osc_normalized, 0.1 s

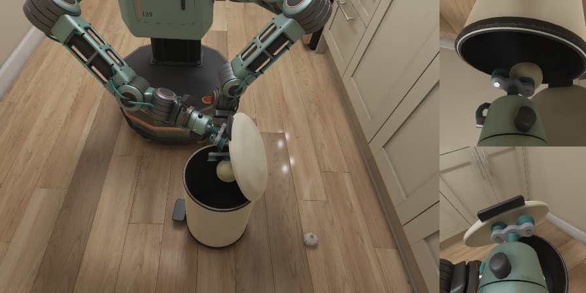R 612 209 537, 38 90 -21, 92 -38 0, 40. L 570 198 372, 70 -4 -72, 6 100 1, 0. Camera 1081 155 1104, -61 5 -79, 0 100 6

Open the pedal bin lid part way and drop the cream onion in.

[0.000, 0.000, 0.000, 0.000, 0.000, 0.000, -1.00, 0.000, 0.000, 0.000, 0.000, 0.000, 0.000, 1.00]
